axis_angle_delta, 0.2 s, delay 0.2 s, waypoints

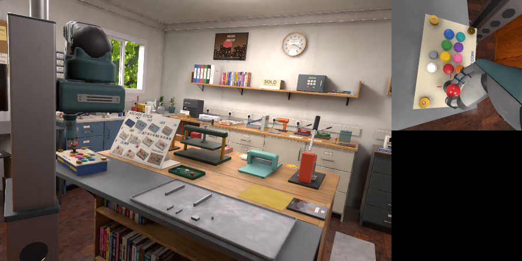R 122 579 108, 25 55 -80, -33 -72 -60, 31, tips 15 23 124, 23 68 125, 7 69 125. Base. Camera -138 -836 452, 58 80 -16, 82 -57 9

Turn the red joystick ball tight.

position: 0.0 -0.1 0.0; rotation: -0.01 0.00 -1.00 6.4; gripper: 1.4; thumb: 0.1 0.7 -0.1; index: 0.0 -0.5 0.0; middle: 0.0 -0.5 0.0
base: 0.0 0.0 0.0
